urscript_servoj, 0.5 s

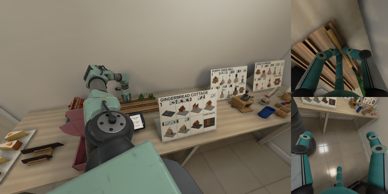R joints 74 130 -46 127 -56 79 -148, 235 -398 1253, 59 48 -65, 63 -78 0, 142, tips 0 -82 147, 71 41 147, -71 41 147. L joints 72 93 -111 62 129 -68 -122, 223 748 835, -1 0 -100, 25 97 0, 6, tips 0 18 146, 5 -3 146, -6 -5 146. Torso joints 402. Base. Head 62 40. Camera 61 76 1447, 36 68 -64, 88 -47 0
servoj([1.2965, 2.2741, -0.8005, 2.2133, -0.9849, 1.3781, -2.5780]) # right
rq_move(0) # right
set_thumb([0.000, -0.082, 0.147]) # right
set_index([0.071, 0.041, 0.147]) # right
set_middle([-0.071, 0.041, 0.147]) # right
servoj([1.2641, 1.6145, -1.9292, 1.0891, 2.2486, -1.1795, -2.1368]) # left
rq_move(245) # left
set_thumb([0.000, 0.018, 0.146]) # left
set_index([0.005, -0.003, 0.146]) # left
set_middle([-0.006, -0.005, 0.146]) # left
set_torso([0.402])
set_base([0.000, 0.000, 0.0000])
set_head([1.0831, 0.6996])

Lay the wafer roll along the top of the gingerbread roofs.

servoj([1.2973, 2.2747, -0.8009, 2.2130, -0.9847, 1.3789, -2.5790]) # right
servoj([1.3082, 1.7266, -1.7986, 1.1826, 2.1859, -1.3555, -1.9590]) # left
rq_move(255) # left
set_thumb([0.000, 0.012, 0.144]) # left
set_index([-0.002, 0.001, 0.141]) # left
set_middle([0.002, 0.000, 0.141]) # left
